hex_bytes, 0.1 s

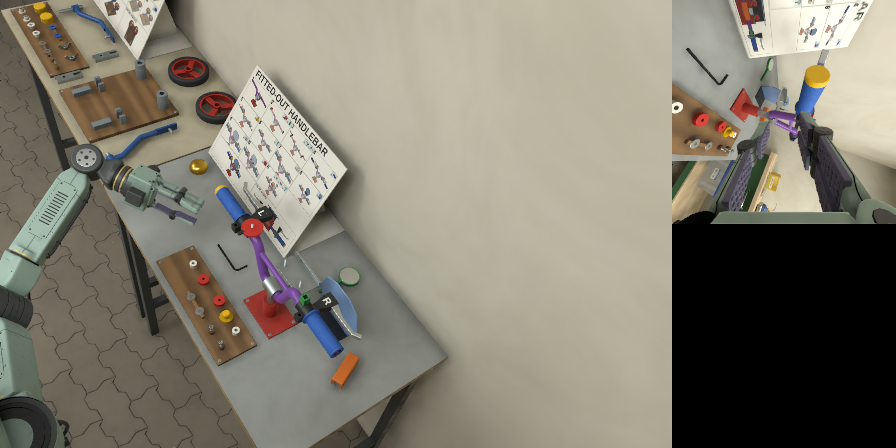R -182 1077 855, 93 23 -28, 29 -94 19, 36. Base. Camera 1263, 11 78 62, 99 -14 0

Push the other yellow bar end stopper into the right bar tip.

78B77A8899197F16E3B22800800800
